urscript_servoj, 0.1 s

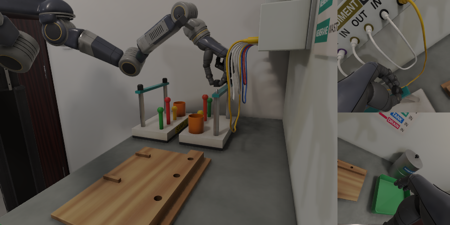R joints -48 79 45 93 -56 -103 -25, 543 -104 339, 0 0 -100, 100 0 0, 96, tips 15 -12 123, 21 106 124, 4 106 125, -13 107 122, -28 104 102. L joints 42 69 -36 58 31 -81 12, 651 451 221, 0 -3 -100, -93 -36 1, 14, tips 15 -31 124, 24 -61 125, 6 -60 126, -10 -43 56, -22 -42 51. Torso joints 625. Base. Camera 1027 -134 312, -69 68 -27, 71 71 -4
servoj([-0.8297, 1.3720, 0.7769, 1.6197, -0.9778, -1.7892, -0.4278]) # right
rq_move(0) # right
set_thumb([0.015, -0.012, 0.123]) # right
set_index([0.021, 0.106, 0.124]) # right
set_middle([0.004, 0.106, 0.125]) # right
set_ring([-0.013, 0.107, 0.122]) # right
set_little([-0.028, 0.104, 0.102]) # right
servoj([0.7339, 1.2055, -0.6277, 1.0059, 0.5495, -1.4057, 0.2100]) # left
rq_move(217) # left
set_thumb([0.015, -0.031, 0.124]) # left
set_index([0.024, -0.061, 0.125]) # left
set_middle([0.006, -0.060, 0.126]) # left
set_ring([-0.010, -0.043, 0.056]) # left
set_little([-0.022, -0.042, 0.051]) # left
set_torso([0.625])
set_base([0.000, 0.000, 0.0000])

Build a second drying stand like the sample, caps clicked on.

servoj([0.7345, 1.1898, -0.6292, 1.0048, 0.5438, -1.3918, 0.2078]) # left
rq_move(254) # left
set_thumb([0.016, -0.044, 0.121]) # left
set_index([0.023, -0.056, 0.124]) # left
set_middle([0.006, -0.054, 0.123]) # left
set_ring([-0.010, -0.043, 0.055]) # left
set_little([-0.021, -0.042, 0.051]) # left
set_base([0.000, 0.000, -0.0001])
